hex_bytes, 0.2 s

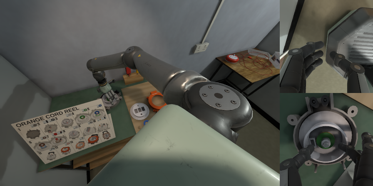R -257 678 500, 3 100 -1, 74 -3 -67, 54, tips 0 -37 145, 23 83 144, 0 34 147, -23 78 145. L -245 1102 -232, 0 100 1, 69 -1 72, 13, tips 0 17 145, 23 -15 147, 0 -15 147, -23 -15 147. Base. Head -46 52. Camera 1537, 0 79 62, 100 0 0

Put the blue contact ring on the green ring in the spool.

8038087B880080080094080080E80080086D7B78008008008008B3791800800800800800800E3A800800800800800800800800800800800800800800800800800
